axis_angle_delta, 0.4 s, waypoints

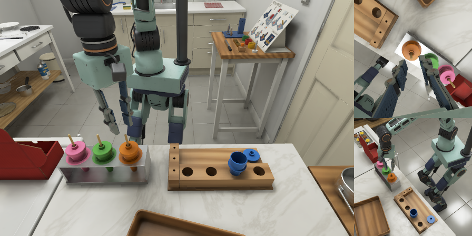R 526 118 216, 1 0 -100, 90 -43 1, 30. Camera 853 358 533, -75 -21 -63, -25 97 -2

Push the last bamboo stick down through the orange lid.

position: 3.0 -4.4 6.0; rotation: -0.70 0.71 0.10 0.2
